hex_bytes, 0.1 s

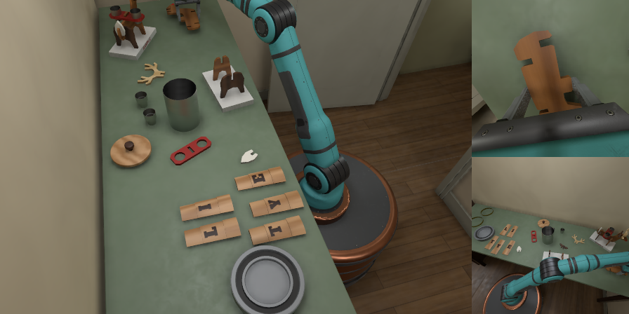R -218 857 1506, 0 100 0, -97 0 -23, 79. Camera 894, 0 78 62, 100 0 0

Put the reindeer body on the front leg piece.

8048057B88008008005EC
